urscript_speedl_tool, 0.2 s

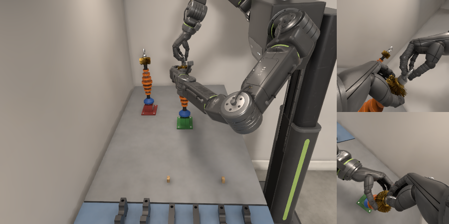R 52 320 1035, 22 98 -2, -97 22 6, 2, tips 11 31 104, 19 44 105, 4 48 105, -10 49 102, -23 43 92. L 51 365 1038, 48 9 88, 88 1 -48, 49, tips 12 -8 104, 18 -70 106, 3 -70 105, -10 -69 102, -24 -67 92. Base. Camera 663, -2 49 87, 100 4 0

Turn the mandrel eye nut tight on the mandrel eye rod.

speedl(in_tool([0.005, 0.004, -0.001, 0.02, 0.09, 0.43]), a=5) # right
rq_move(255) # right
set_thumb([0.000, 0.000, 0.000]) # right
set_index([0.000, 0.000, 0.000]) # right
set_middle([0.000, 0.000, 0.000]) # right
set_ring([0.000, 0.000, 0.000]) # right
set_little([0.000, 0.000, 0.000]) # right
speedl(in_tool([0.000, 0.002, -0.003, 0.00, 0.00, 0.00]), a=5) # left
rq_move(147) # left
set_thumb([0.000, 0.000, 0.000]) # left
set_index([0.000, 0.000, 0.000]) # left
set_middle([0.000, 0.000, 0.000]) # left
set_ring([0.000, 0.000, 0.000]) # left
set_little([0.000, 0.000, 0.000]) # left
set_base([0.000, 0.000, 0.00])
